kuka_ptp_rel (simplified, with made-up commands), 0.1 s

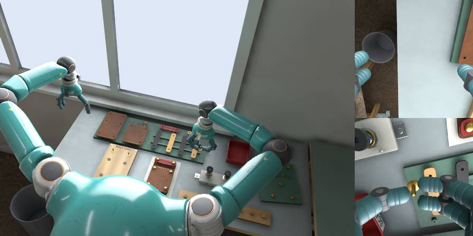R joints 113 66 -77 105 97 -87 -15, 506 -169 103, -1 -1 -100, 19 98 -1, 8, tips 0 -13 129, 12 12 130, -12 11 130. L joints 123 87 -99 84 -74 82 -70, 553 416 132, 0 1 -100, -1 -100 -1, 107, tips 0 63 146, 12 -62 146, -12 -62 146. Torso joints 370. Base. Camera -372 -207 1158, 69 12 -71, 23 -97 7

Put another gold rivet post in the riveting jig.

R: PTP_REL {A1 0.60, A2 -3.35, A3 -0.16, A4 -0.16, A5 -0.20, A6 0.06, A7 2.56}
R: GRIP(5.4)
L: PTP_REL {A1 -0.27, A2 -0.13, A3 -0.10, A4 -0.06, A5 0.01, A6 -0.23, A7 -0.03}
L: GRIP(107.6)
SET_torso({t1 1.4})
